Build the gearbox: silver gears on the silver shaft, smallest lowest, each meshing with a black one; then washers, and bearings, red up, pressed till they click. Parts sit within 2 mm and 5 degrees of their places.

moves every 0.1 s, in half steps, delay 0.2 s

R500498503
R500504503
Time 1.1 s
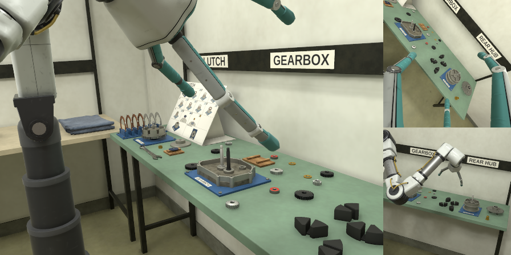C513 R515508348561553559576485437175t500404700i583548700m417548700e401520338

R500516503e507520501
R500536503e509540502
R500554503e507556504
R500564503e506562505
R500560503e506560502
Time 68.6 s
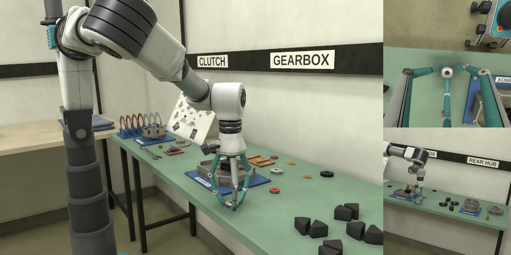C513 R521599448500600500498500600034t500476700i521512700m480512700e469483386

hold
Rt500511497
hold
Rm514494496
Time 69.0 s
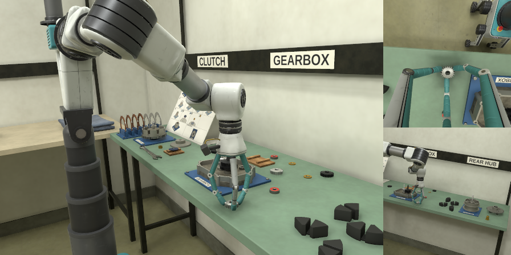C513 R521599448500600500498500600031t500479699i521512699m482510699e469483386

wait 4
R497496500m515495495
hold
hold
R497482500
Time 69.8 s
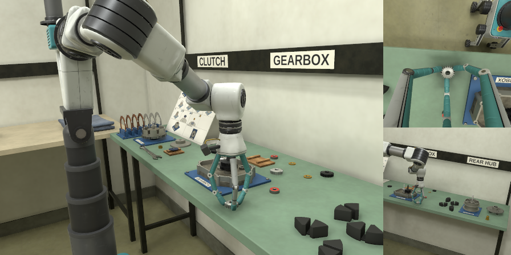C513 R521599448500600500498500600032t500479699i521512699m482510699e469483386

R497464500
R499438502498502499500
R496416505498506499500
R497394516500510500500
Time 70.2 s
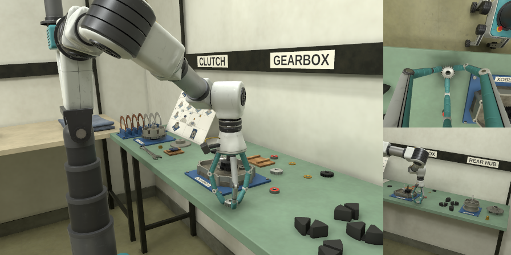C513 R521597448500600501497499600031t500479699i522512699m482511699e468483386

R497380529500514500500
R497380550500518500500
R495388571500520500500i483491495m514494496
R495410595500524500500
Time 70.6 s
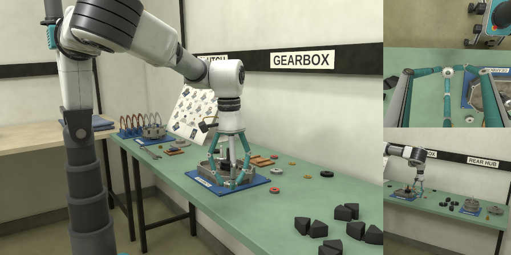C513 R521583450500600500502500600031t500479699i522512699m483511699e464480384

R496432614499526502500
R495456627499526502500
R496474632500526500500
R495486637502524501500e603514574
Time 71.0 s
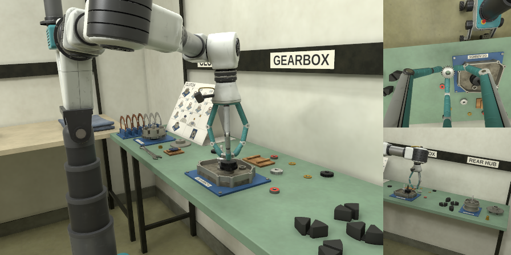C513 R521567463501600500515500599032t500479699i522512699m482511699e471481387

R495494637502524501500
R496500635502522501500
R497508628500520500500t501509497i482491494m514495496
R495522603501514498500
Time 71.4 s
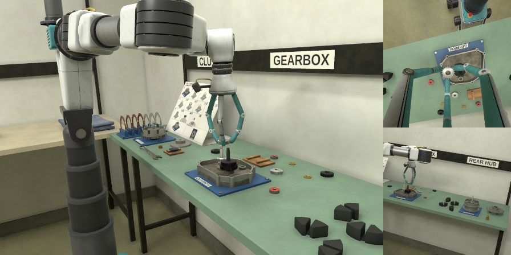C513 R521564485500600500529500596032t500479699i522512699m482511699e488484399

R495532571501510498500
R495530537
hold
hold
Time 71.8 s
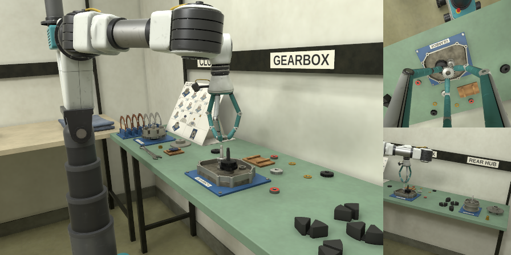C513 R521568503500600500538500593032t500480698i521513699m482511699e502488415

hold
hold
R497502500500502500500
R497510500500504500500
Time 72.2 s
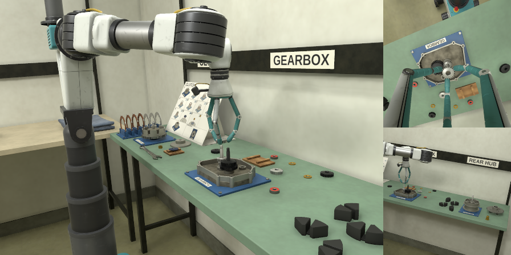C513 R521570505500600500538500592032t500480698i521513699m482511699e503489415

R497522500
R496534502t501508498
R496544502
R496552502
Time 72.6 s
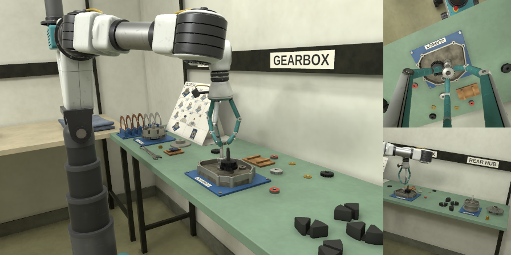C513 R521572504500600500540500592032t500480698i521513699m482511699e502489415

R497550500
R497540500
R497524500
hold
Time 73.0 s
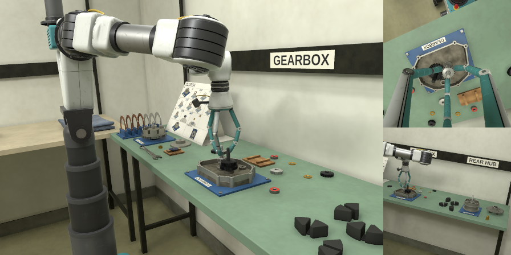C513 R520580504500600500540500592032t500479698i522513699m482511699e502493416

hold
R497498500498500499500
Rt501508498m514496496
hold
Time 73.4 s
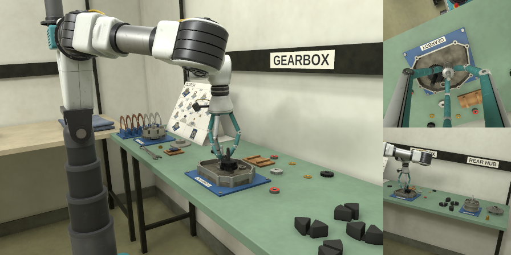C513 R520583504500600501540500592032t500479698i521513699m482511699e502494416

hold
Rt500504499i491495497m507498498
R499500502t500499500i499500500m500499500
Ri501500500m499500500
Rt500498500i501501500m499501500
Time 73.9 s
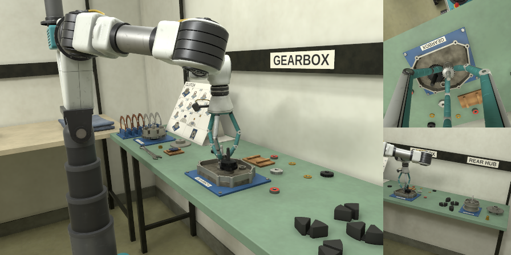C513 R520583504500600500540500592032t500479698i522513699m482512699e503494416

Rt500498500i501501500m498501500
Rt500497500i502501500m498502500
Rt500493500i505503500m493503500
Rt500494501i504502500m494503500
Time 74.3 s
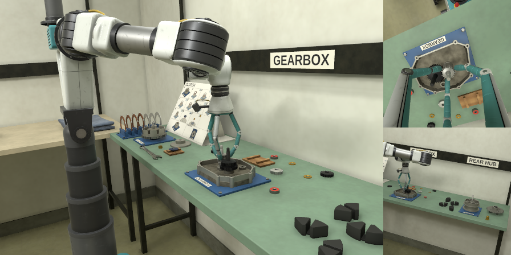C513 R521583504500600500540500592037t500477699i524514700m480512699e503494416

Rt500495501i501500500
hold
Ri499499500
hold
hold
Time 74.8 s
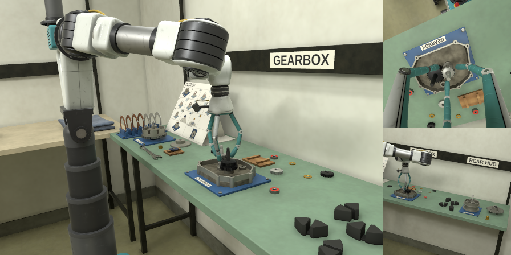C513 R521583504500600500540500592049t500469700i527516700m473516699e503494416

R496466502e498480493
R496434505
R495406525503496497500
R492402550508492494500t500497500i502501500m498501500
R487424586513486488500t500495500i504502500m495502500
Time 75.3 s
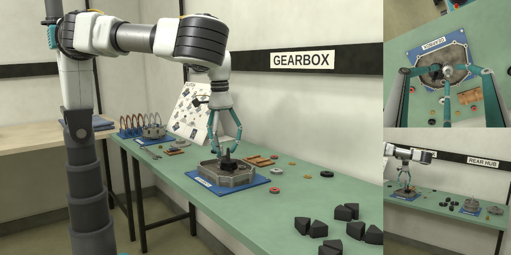C513 R520575505501600500540499592049t500469700i527516700m473516699e503491416

R484452615517482483500m496502500
R482480634518478479500e542516572
R481492641521474476500i501501500e541520579
R481500644520472473500
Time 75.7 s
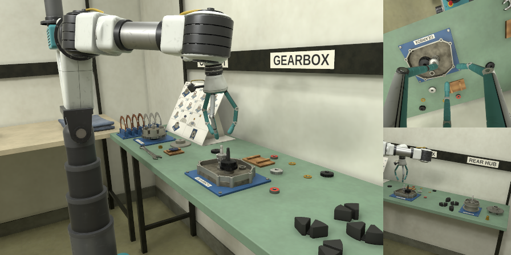C513 R520566519507599507533491594057t500465700i530517700m469517699e507489421

R479506642522472471500
R479516642519472471500
R481532638518472473500
R482554626511474478500e517554595
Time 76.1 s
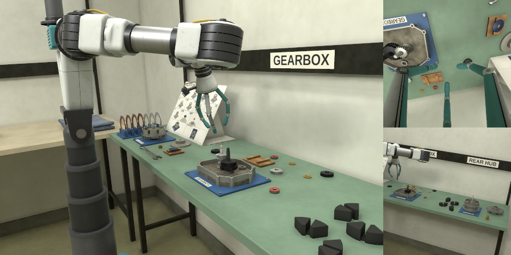C513 R518566543520596520516477596058t500465700i531518700m469518699e514493436

R485576611507478482500e509556586
R490590580502482488500
R492590550501486493500
R496566523
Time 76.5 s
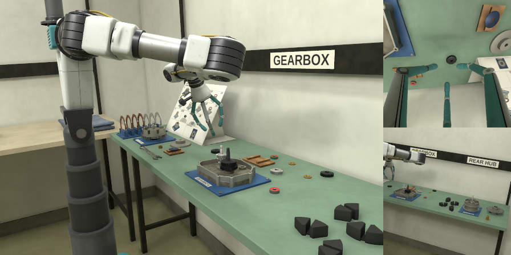C513 R516577565528592529498471596058t500465700i531518700m469518699e518504456

R496536507
hold
hold
hold
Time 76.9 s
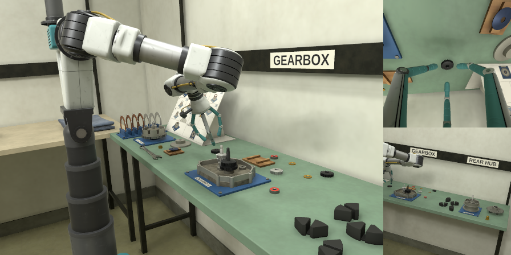C513 R516585568528591530494471595058t500465700i531518700m469518699e517509459

R509508511489500509500
R519518521478500520500
R525524532467500530500
R524528533464500533500
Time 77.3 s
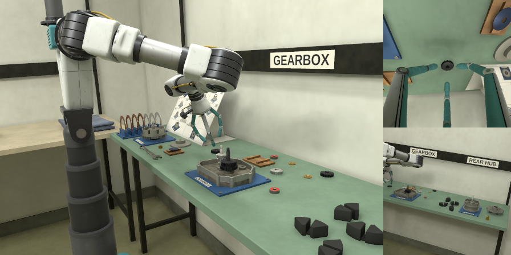C513 R516586568526593528494473596058t500465700i531518700m469518699e517509459

R520530530463498534500
R515536523464498533500
R508542515475500523500
R504544508
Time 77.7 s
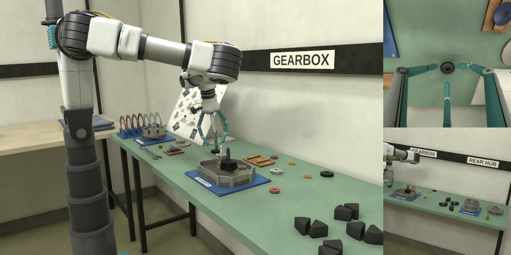C513 R520592572508599509497492600058t500465700i531518700m469518699e519505473

R499532502495500503500
Re499500507
hold
Rt500503500i498498500m502499500
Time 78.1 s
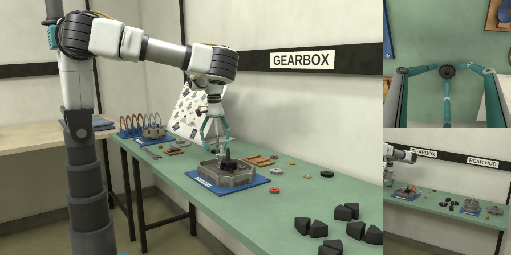C513 R520599573500600500497500600058t500465700i531518700m469518699e518507483

Rt500505500i496497500m504498500
Rt500505500i496497500
Rt500505500i495498500m504498500
Rt500505500i495498500m504497500
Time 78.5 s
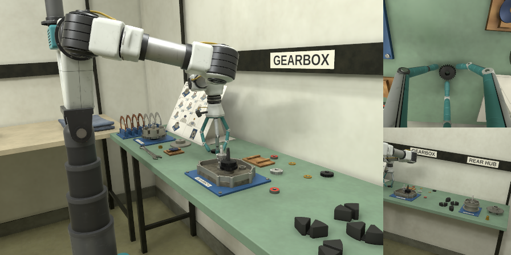C513 R520599573500600500497500600052t500468700i528516700m472516699e518506483

Rt500505500i495498500m504497500
Rt500501500i500499500m504498500
Rt500505498i494496498m506497498
Rt500512496i484490495m515492495
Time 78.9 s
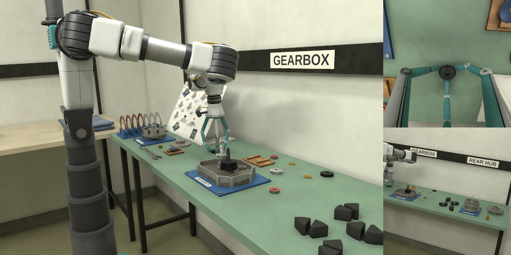C513 R520599572500600500497500600044t500473700i525515700m475514700e518506483

Rt500519494i474486491m523487492
Rt500519495i473485491m524487492
Ri474487491m525487492
Rt500516496
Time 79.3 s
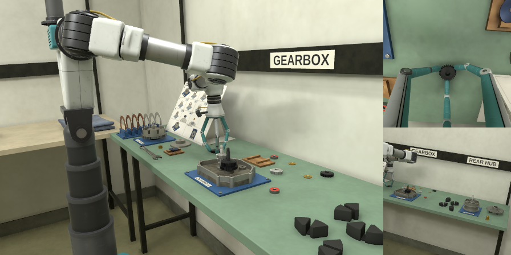C513 R520599572500600500497500600040t500476698i524513699m476513699e518506483

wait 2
R497480500
R497458500
R497426497507498498500
R498400490515494497500
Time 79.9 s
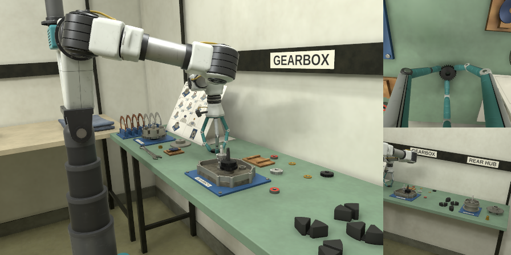C513 R520598572500600500497500600039t500476698i524514699m476513699e518506483

R499380473526490493500i474487491m525488492
R500374453536484491500
R499382426542482488500
R500398403543480486500
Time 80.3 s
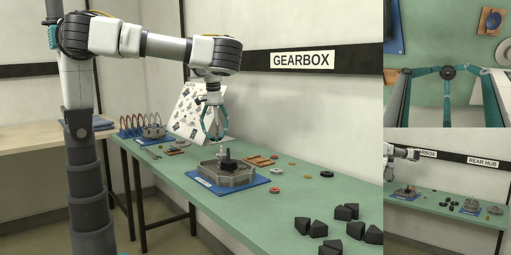C513 R521583571502600509494491599039t500476698i524514699m476514699e520500476

R501422381537478487500e454474294
R504444365529476488500e436472297
R505466355516474487500t500515496i474488491m526489491e425470316
R506482353505474488500
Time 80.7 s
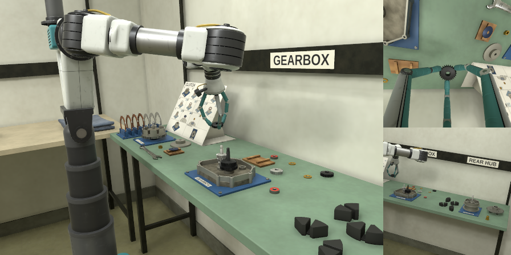C513 R522567557508594532481470593039t500476698i524514699m476514699e517496446

R505490355491474492500
R508494357477474496500
R510494364466476500500
R509496369458478504500
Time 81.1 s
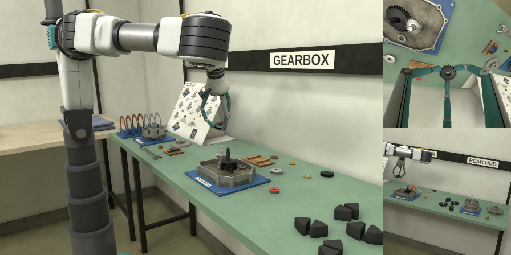C513 R523564530508594534464471589040t500476698i524514699m476514699e502490415

R509498371454480505500
R508504376454482508500i473489490
R505518397461486506500
R503532424472490505500e492498491
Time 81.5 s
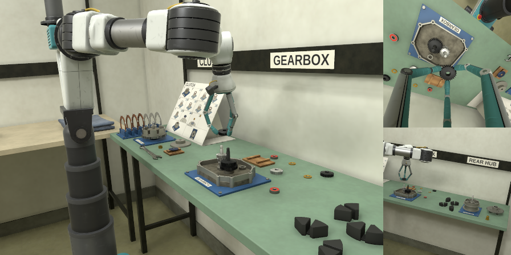C513 R524564509503599515455488588040t500476698i524514699m476514699e499487410

R501530459
R500518482492496501500
hold
Rt500514496i473489491m527490491
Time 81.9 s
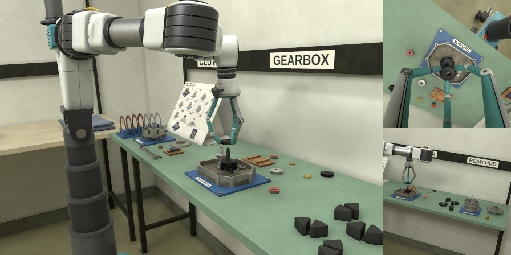C513 R525569496500600501450499587039t500477698i523514699m476514699e498486409

hold
R497496500
R497500500
R497506500501502498500
R497518500
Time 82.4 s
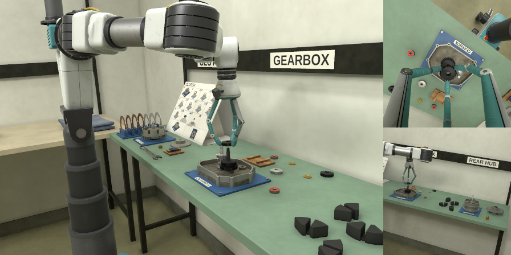C513 R525569496500600500449500586039t500477698i523515699m476515699e498486409

R497532500
R497544500
R497548500
R497540500500498500500
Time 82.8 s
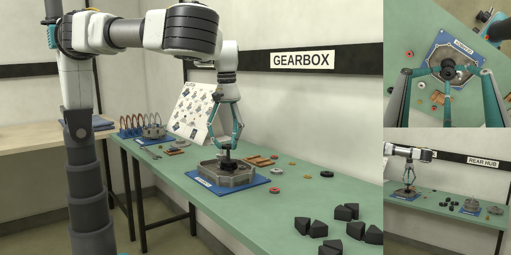C513 R525573496500600500450500587039t500477698i524515699m476515699e498487409

R499526502500492500500t500513497i471490491
R499512502500488500500
R499504502500484500500
R499500502500482500500
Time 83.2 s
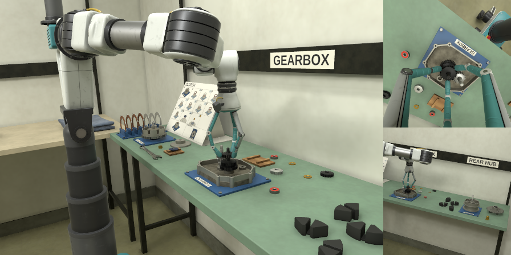C513 R525579496500600500448500586040t500477698i524515699m477515699e498490410

R499500502501482498500
R499502502
R497504500500500500500
R497508503500508500500
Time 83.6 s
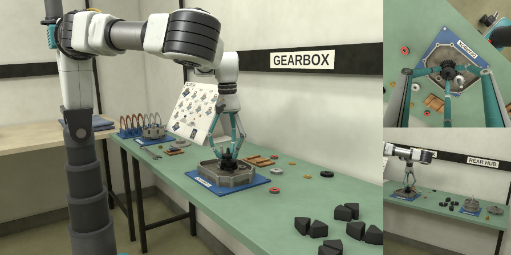C513 R525580496500600500440500580040t500477698i524515699m477515699e498490410

R497510503500510500500t500511497i471490490m527489491
R497508503498508499500
hold
hold
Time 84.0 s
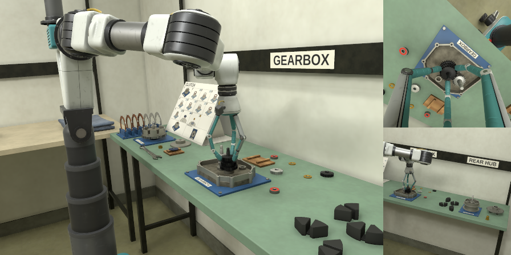C513 R525582496500600500443500582040t500477698i524515699m477515699e498490410

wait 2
Rt500508498i479493494m519492494
Rt500502500i494498499m506498499
Rt500499500i501500500m499500500
Rt500499500i501501500m499501500
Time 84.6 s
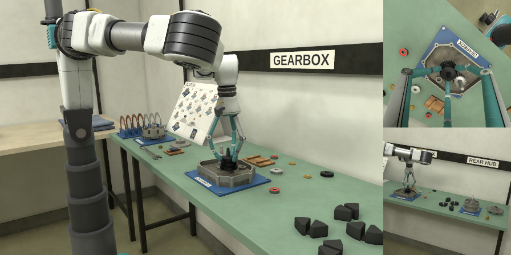C513 R525582496500600500444500583040t500477698i524515699m477515699e499491410

Rt500498500i501501500m498501500
R497498500t500498500i501501500m498501500
Rt500492500i504503500m495503500
Rt500491500i506503499m495502500
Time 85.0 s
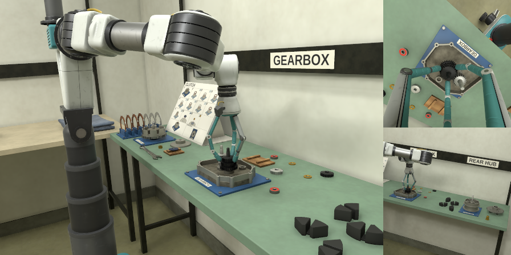C513 R525582496500600500444500583045t500475698i527516700m475516699e499491410

Rt500493501i504502500m496501500
Rt500497501i501500500
hold
Rt500499500i499499500
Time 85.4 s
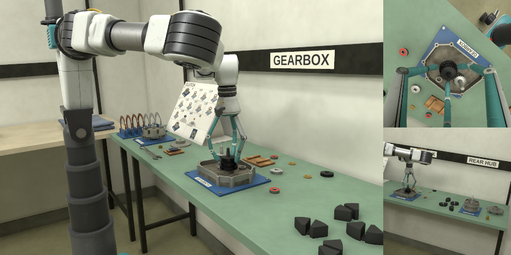C513 R525582496500600500444500583058t500466699i532519699m470519699e499491410

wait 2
R497494500
R497468500
R500438503501502498500
R516412506504508493500
R538404511504514485500t500502500i498499500m501499500e495470490
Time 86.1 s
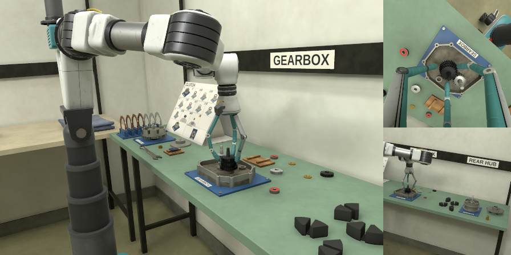C513 R525580496500600500444500583059t500464699i531518700m470518699e498491410

R561426515507522477500t500505499i493496499m506496499e498478496
R580454520509526471500t500501500i499499500m501499500e503486503
R587480521511530468500e502500501
R587496521514532468500
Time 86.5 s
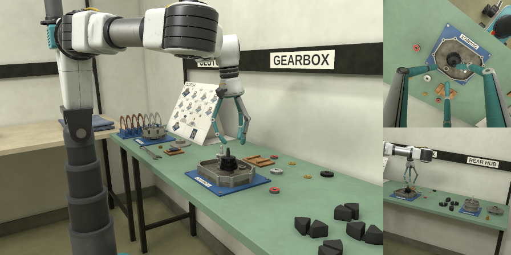C513 R533567497509600502451502587051t500467699i527516699m473516699e498486409

R583512520517534467500
R578530519519534469500
R571556518519534471500
R562580516519534477500
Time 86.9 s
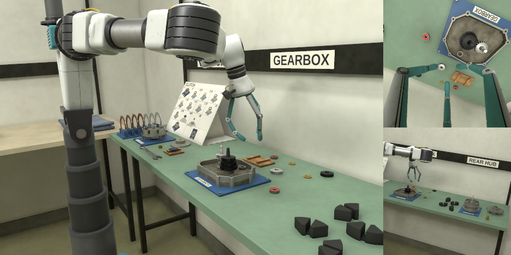C513 R548567501527596507468502595055t500466699i530517699m471517699e499487410

R542594512516530484500
R525592508512524492500
R510564503
R502534501
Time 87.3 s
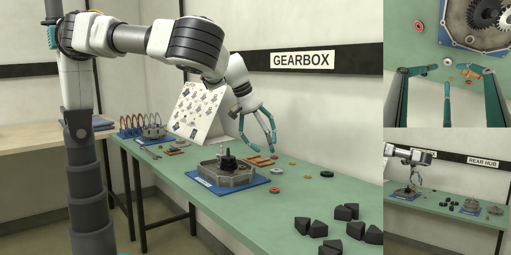C513 R559579503539592509486496599055t500466699i530517699m471517699e500493412

hold
hold
hold
R513508503497500516500
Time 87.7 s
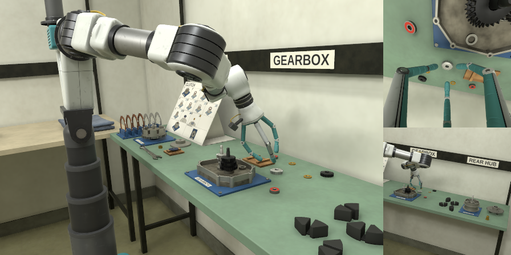C513 R560586503541591509490494599055t500466699i530517699m471517699e500497414

R528516508493500530500
R538522511490500543500
R537526512488500548500e552490578
R529530512487500549500
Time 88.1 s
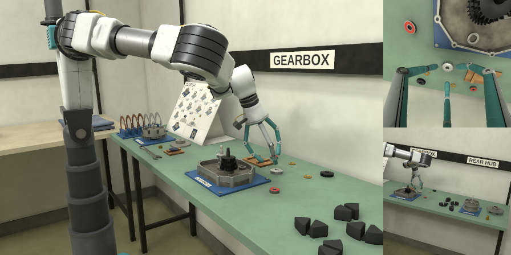C513 R563588504532594508491495599055t500466699i530517699m471517699e502497416

R524534509490500546500
R516540509493500533500
R508540506496500520500
R499532502
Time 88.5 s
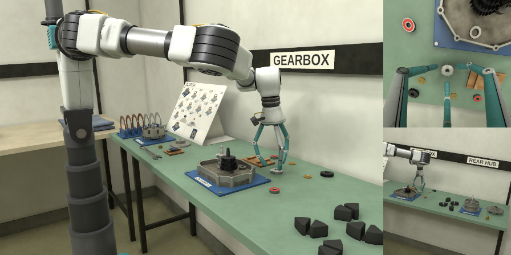C513 R566594505505600501492499600055t500466699i530517699m471517699e510496429

hold
hold
Rt500502500i498499500m502499500
Rt500505500i496498500m504498500
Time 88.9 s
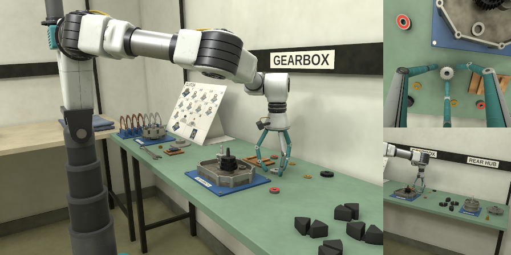C513 R567599505499600500492500600055t500466699i530517699m471517699e513498435

hold
Rt500505500i496498500m504498500
Rt500505500i496497500m504498500
Ri496497500m503498500
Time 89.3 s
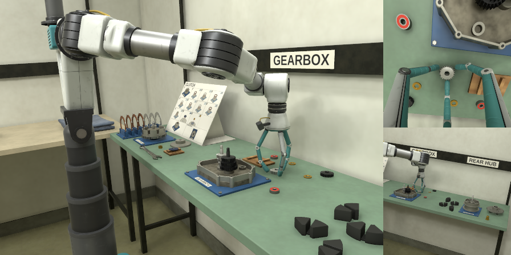C513 R567599505499600500492500600047t500470699i526515699m474515699e513499435

Rt500505500i496498500m503498500
Rt500501500i499500500m500499500
Rt500505498i493497498m507495498
Rt500509497i487493496m513492496
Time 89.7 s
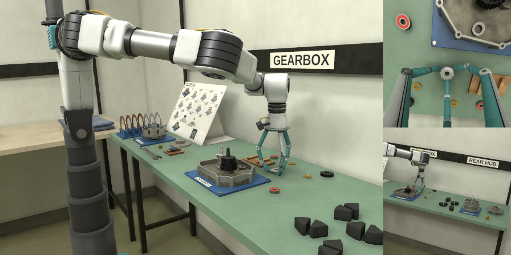C513 R566599505499600500492500600040t500474700i523513700m476514699e513499435

Rt500512497i484491495m517490495
hold
Ri486493496m517490495
Rt500510497m516491495
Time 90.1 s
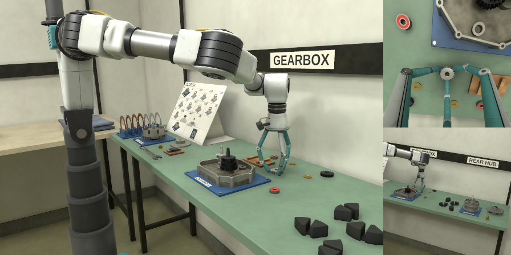C513 R566599505499600500492500600037t500476699i521511699m477514699e513499435

Ri486494496
hold
hold
R497480500
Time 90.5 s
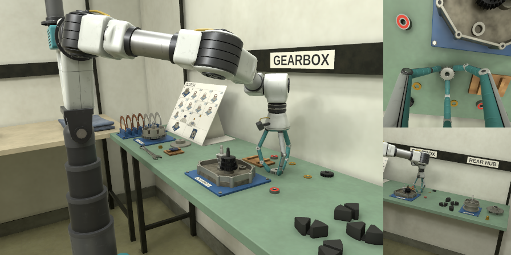C513 R566599505499600500492500600037t500476698i521512699m477514699e513499435

R497458500501500498500
R494426500502504491500
R489400501506510484500i485495496m516489495
R476382501509516474500e473454433
